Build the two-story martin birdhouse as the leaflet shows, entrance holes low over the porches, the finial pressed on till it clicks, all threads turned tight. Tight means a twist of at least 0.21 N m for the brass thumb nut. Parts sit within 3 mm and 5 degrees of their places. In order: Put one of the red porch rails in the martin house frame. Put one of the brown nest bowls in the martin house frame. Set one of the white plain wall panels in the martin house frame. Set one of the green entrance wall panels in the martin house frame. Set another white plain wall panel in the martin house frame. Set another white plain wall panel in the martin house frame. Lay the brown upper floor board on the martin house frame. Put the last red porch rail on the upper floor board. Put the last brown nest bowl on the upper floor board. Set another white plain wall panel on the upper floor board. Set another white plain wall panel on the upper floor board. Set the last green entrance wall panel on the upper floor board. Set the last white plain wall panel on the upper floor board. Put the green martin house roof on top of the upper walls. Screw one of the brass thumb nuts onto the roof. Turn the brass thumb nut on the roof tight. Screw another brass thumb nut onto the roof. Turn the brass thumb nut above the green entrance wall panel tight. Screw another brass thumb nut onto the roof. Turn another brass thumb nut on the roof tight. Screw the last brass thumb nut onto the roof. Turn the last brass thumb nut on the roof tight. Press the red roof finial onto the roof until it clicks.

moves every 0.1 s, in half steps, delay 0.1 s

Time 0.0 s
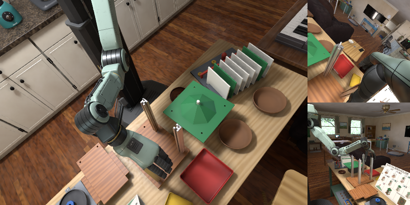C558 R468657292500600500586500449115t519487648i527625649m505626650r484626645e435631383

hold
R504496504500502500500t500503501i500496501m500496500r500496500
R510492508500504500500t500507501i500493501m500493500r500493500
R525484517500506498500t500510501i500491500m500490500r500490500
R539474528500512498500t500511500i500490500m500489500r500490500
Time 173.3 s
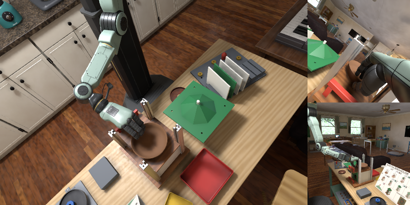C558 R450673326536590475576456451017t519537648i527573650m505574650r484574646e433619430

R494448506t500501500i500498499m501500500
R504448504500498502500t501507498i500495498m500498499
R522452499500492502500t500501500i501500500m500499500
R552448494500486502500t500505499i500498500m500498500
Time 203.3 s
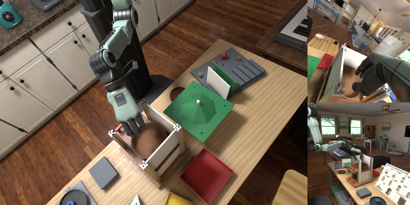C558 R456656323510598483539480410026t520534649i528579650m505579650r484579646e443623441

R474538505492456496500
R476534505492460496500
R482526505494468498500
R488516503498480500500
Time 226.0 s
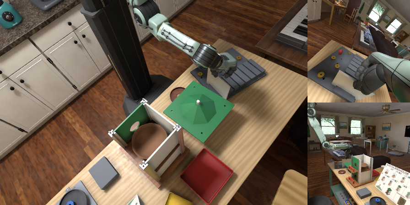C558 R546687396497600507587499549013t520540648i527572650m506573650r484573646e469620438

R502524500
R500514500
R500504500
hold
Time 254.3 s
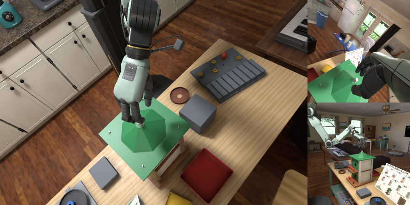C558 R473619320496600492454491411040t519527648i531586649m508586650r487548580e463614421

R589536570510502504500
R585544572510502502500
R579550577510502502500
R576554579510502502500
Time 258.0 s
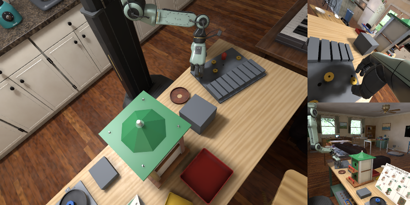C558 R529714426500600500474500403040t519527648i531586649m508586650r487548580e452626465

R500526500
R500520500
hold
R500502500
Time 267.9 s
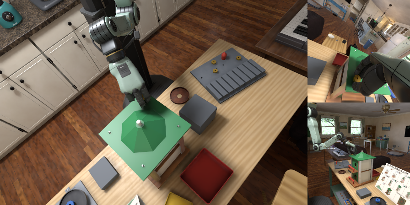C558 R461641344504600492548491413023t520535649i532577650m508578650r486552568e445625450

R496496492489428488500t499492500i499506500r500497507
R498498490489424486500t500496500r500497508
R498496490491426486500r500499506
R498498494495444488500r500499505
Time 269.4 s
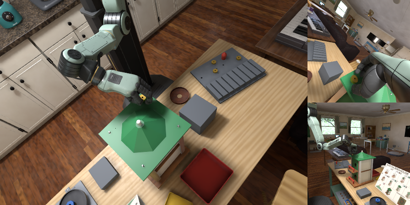C558 R462640342525597493593474474036t520528649i531583650m508584650r487548580e437619428

R512500509502502500500
R513500513
R517502517
R523502519t503503500
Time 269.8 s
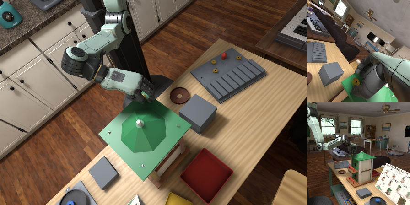C558 R464640344525597493593474473040t517525649i531583650m508584650r487548580e438620431

R533502515t504505500
R540502506t504508500
R540502492t503511499
R533500479t500511499
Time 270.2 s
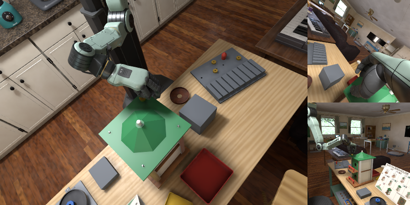C558 R471640346524597493593475473038t523527649i531583650m508584650r487548580e441621433

R521498471t498508499
R507498470t497502499
R493498472t498497500
R481500477t499495500
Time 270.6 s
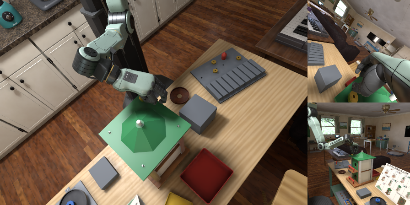C558 R473640339525597494593474473032t520533648i531583650m508584650r487548580e441619427

R473502487
R466504496t498494501
R464504508t499492501
R465504520t500490502
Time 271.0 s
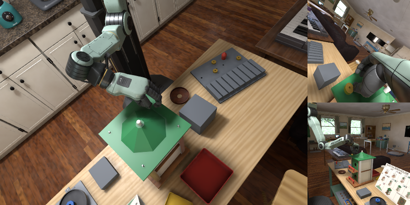C558 R467640337525597493593474473030t518535647i531583650m508584650r487548580e438618426

R477504531t502489502
R492502536t504492502
R508500536t506496501
R521502529
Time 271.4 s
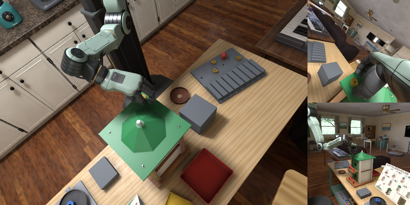C558 R464640344525597493593474473042t517523649i531583650m508584650r487548580e438620431

R531504517t505502500
R536504506t505505500
R538504494t504509499
R535504482t501511499
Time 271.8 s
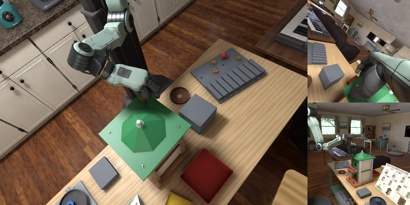C558 R470640346524597493593475473045t524520650i531583650m508584650r487548580e440621432

R525500473t498512499
R511498469t496508499
R493500470t495505499
R481500475t497499500
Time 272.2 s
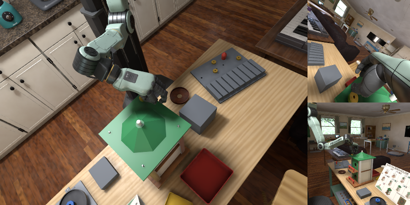C558 R473640339525597494593475473032t522533648i531583650m508584650r487548580e441619427

R471502485t497496500
R468502497t498495501
R466504509t498493501
R469504521t500490502
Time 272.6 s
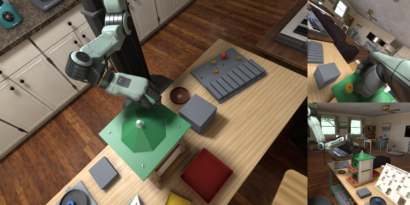C558 R467640338525597493593474473030t517534648i531583650m508584650r487548580e438618426

R479502531t502490501
R492502536t505492501
R508500534t506496501
R521502529t507499501
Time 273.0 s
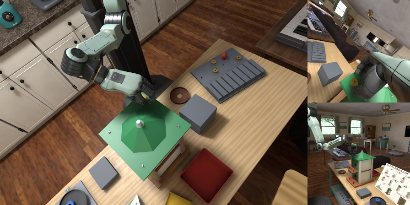C558 R464640344525597493593474473042t517523649i531583650m508584650r487548580e438620431

R531504517t505502500
R536504506t505505500
R538504494t504509499
R537502484t501511499
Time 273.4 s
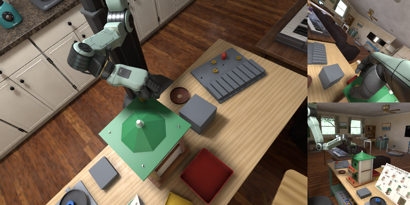C558 R470640346524597493593475473045t524520650i531583650m508584650r487548580e440621432

R527500473t498512499
R511498467t496509499
R493500470t495505499
R481502477t497499500
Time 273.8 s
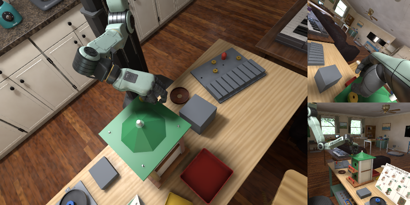C558 R474640340524597494593475473033t522532648i531583650m508584650r487548580e441619429

R473502487t498496500
R468502497
R466502509t499492501
R469502519t500490502
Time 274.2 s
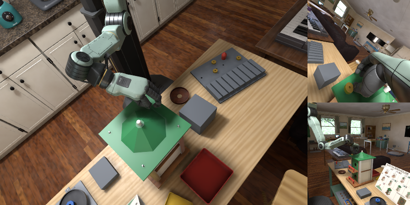C558 R467640338525597493593474473030t517535647i531583650m508584650r487548580e438618426

R477502531t502489502
R490502536t505491502
R508500536t506496501
R523502529t506499501
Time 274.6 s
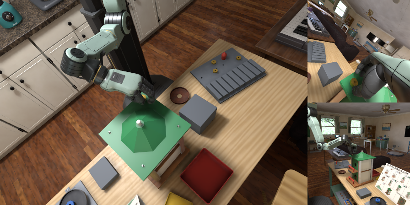C558 R464640344525597493593474473042t518523649i531583650m508584650r487548580e438620431

R533504517t505501500
R536504506t504505500
R536504494t502507499
R535502482t500510499
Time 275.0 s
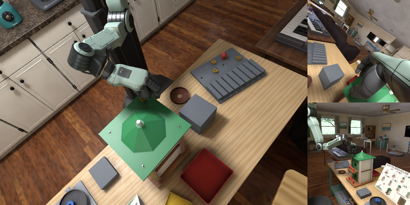C558 R470640346524597493593475473045t524520650i531583650m508584650r487548580e440621432

R527500473t498511498
R513498467t495508499
R493500470t495504499
R481502477t497499500
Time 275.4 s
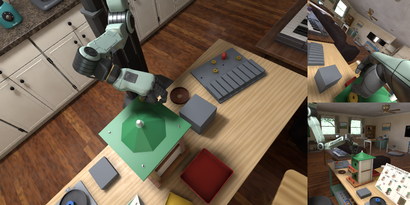C558 R473640339525597494593475473033t521531648i531583650m508584650r487548580e441619427

R471502487
R468502497t499495501
R466504509
R469502521t501492502
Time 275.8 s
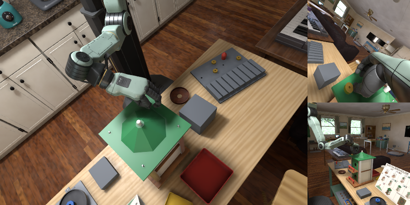C558 R467640338525597493593474473031t517534648i531583650m508584650r487548580e438618426

R477502531t502491502
R486502535t505492501
R489500519t507496501
R488502499t506498500
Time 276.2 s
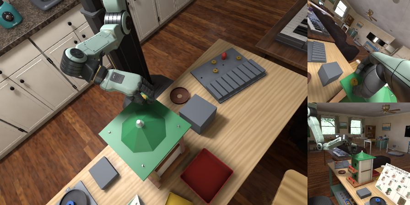C558 R463640343525597493593474473040t519525649i531583650m508584650r487548580e437619429

R490502490t503500500
Rt500501500
Rt498501500
Rt497501500
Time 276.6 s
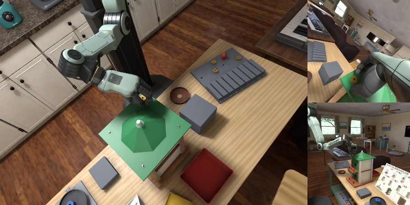C558 R461640341525597493593474473038t523527649i531583650m508584650r487548580e437619428

Rt497501500
hold
hold
Rt499501500
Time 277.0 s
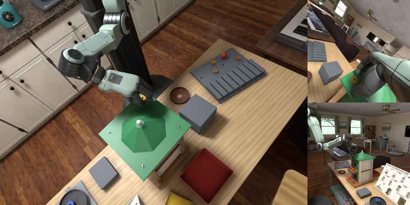C558 R461640341525597493593474473037t520528649i531583650m508584650r487548580e437619428

hold
Rt499501499
hold
hold
Rt500499500
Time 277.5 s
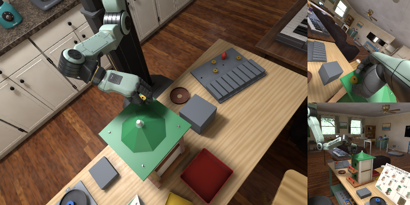C558 R461640341525597493593474473036t519529648i531583650m508584650r487548580e437619428

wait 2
R506500504498498500500
R512500505
R512500509
R511500514
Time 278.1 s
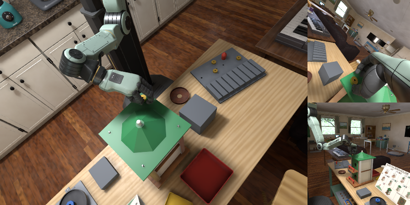C558 R463640342525597492593474474037t519527648i531583650m508584650r487548580e438619429

R515502517t501502500
R523502519t502503500
R533502515t504505500
R540502506t505508500
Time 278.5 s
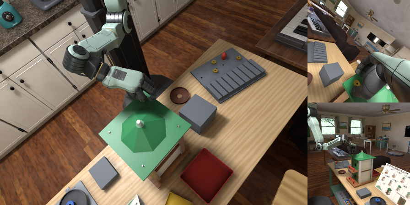C558 R465640345525597492593474474042t516523649i531583650m508584650r487548580e439620432

R540504492t503511500
R535502478t500511499
R521498469t498508499
R507496470t498501499
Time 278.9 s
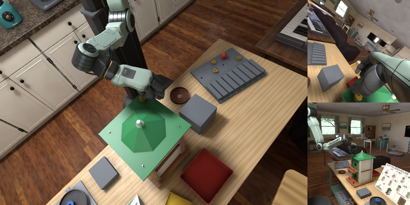C558 R474640344524597493593475474033t522532649i531583650m508584650r487548580e441620430

R493498472t498497500
R481500477t498496500
R473502487t499497500
R468504495t499495501
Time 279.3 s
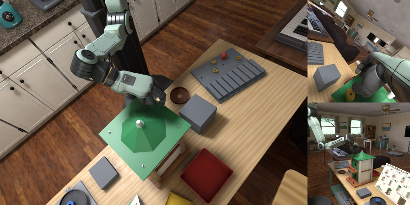C558 R471640338525597493593474474033t520532648i531583650m508584650r487548580e440618426

R466504508
R467502519t500492502
R477502531t502491501
R492502536t505493501
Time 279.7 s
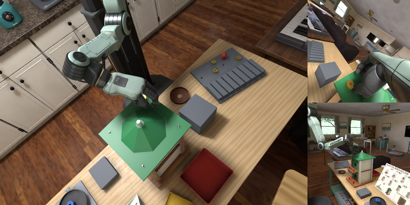C558 R465640339525597492593474474035t515529649i531583650m508584650r487548580e438619428

R508502536
R521502529t507499500
R533504519t508501500
R538504506t507505500
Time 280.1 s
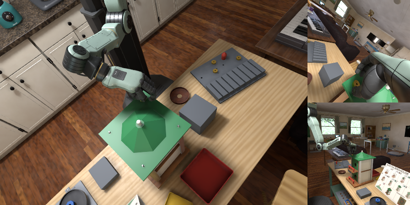C558 R466640345524597492593474474044t518520649i531583650m508584650r487548580e439621433

R538504494t505509500
R535502482t502511499
R525500473t498511499
R511498467t496508499
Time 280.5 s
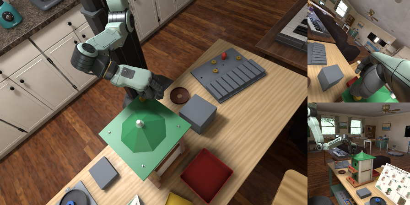C558 R473640344524597493593475474037t525528649i531583650m508584650r487548580e441620430

R493500470t496501500
R481500477t497498500
R473502487t497497500
R468502497t497495501
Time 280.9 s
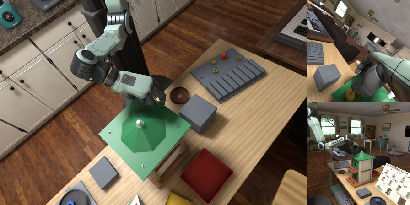C558 R471640338525597493593474474032t521533648i531583650m508584650r487548580e440618426

R466502509t499494501
R469502519t500492501
R477504531t502491501
R486502535t505492501
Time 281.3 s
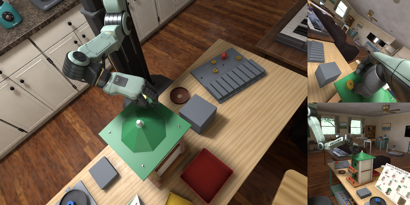C558 R466640339525597492593474474033t515532648i531583650m508584650r487548580e438618427

R489500519t506496501
R486502499t506498501
R490502490t503499501
Rt501500500
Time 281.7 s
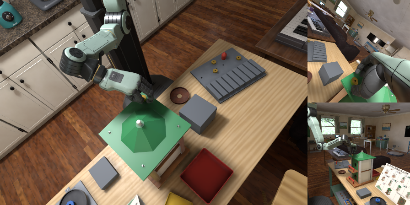C558 R462640342525597492593474474039t522526649i531583650m508584650r487548580e437619428

hold
Rt497500500
hold
Rt497500500
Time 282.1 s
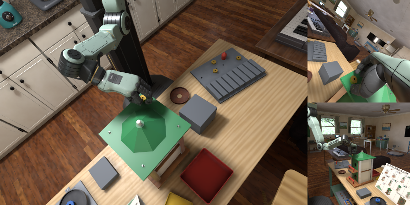C558 R461640342525597493593474474038t522527649i531583650m508584650r487548580e437619428

Rt497500500
hold
Rt497501500
hold
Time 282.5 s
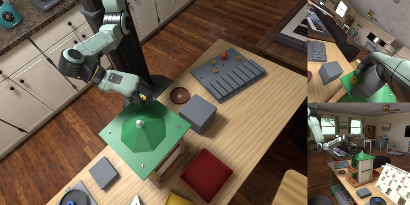C558 R461640342525597493593474474037t519528649i531583650m508584650r487548580e437619428

hold
R502502502502498506500t500503500i500497500m500497500
R504504504505496514500t501509498i500496499m500495498r500500499
R506506506507492524500t503521495i499490498m500490497r500500497
R508506508507490530500t504529491i498487496m500486495r500500496
